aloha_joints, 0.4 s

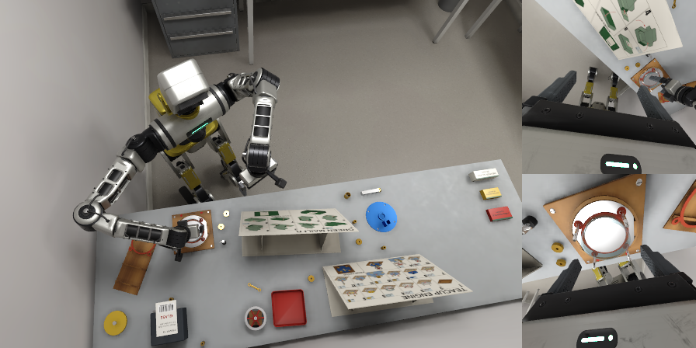R joints 114 63 -118 109 116 -86 72, 356 -267 90, -28 17 -94, -52 -85 0, 107. L joints 142 1 -123 57 -32 99 -135, 450 19 363, 0 0 -100, 0 -100 0, 110. Torso joints 350. Base. Camera 717 -204 1329, -27 24 -93, 63 78 2
[2.477, 0.015, -2.148, 0.999, -0.557, 1.722, -2.360, 1.00, 1.981, 1.102, -2.066, 1.901, 2.027, -1.499, 1.252, 0.97, 0.350, 0.000, 0.000, 0.000]

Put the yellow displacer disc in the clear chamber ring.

[2.477, 0.015, -2.148, 0.999, -0.557, 1.722, -2.360, 1.00, 2.095, 1.232, -2.121, 1.787, 1.891, -1.603, 1.201, 0.27, 0.350, 0.000, 0.000, 0.000]
